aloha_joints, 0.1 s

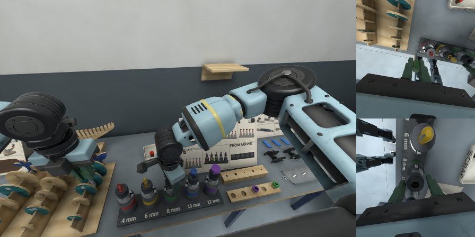R joints 115 14 -116 115 97 -64 163, 333 -29 151, 1 0 -100, 93 38 1, 54. L joints 116 53 -95 129 103 -91 75, 330 212 274, 1 1 -100, -2 -100 -1, 15. Torso joints 514. Base. Head -10 35. Camera 103 -16 605, 80 -15 -58, -18 -98 0
[2.025, 0.921, -1.654, 2.245, 1.803, -1.592, 1.301, 0.14, 2.014, 0.251, -2.019, 2.003, 1.689, -1.121, 2.846, 0.49, 0.514, 0.000, 0.000, 0.000, -0.179, 0.620]

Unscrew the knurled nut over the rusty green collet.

[2.025, 0.921, -1.654, 2.246, 1.803, -1.592, 1.302, 0.00, 2.015, 0.251, -2.020, 2.004, 1.687, -1.120, 2.880, 0.49, 0.514, 0.000, 0.000, 0.000, -0.179, 0.620]
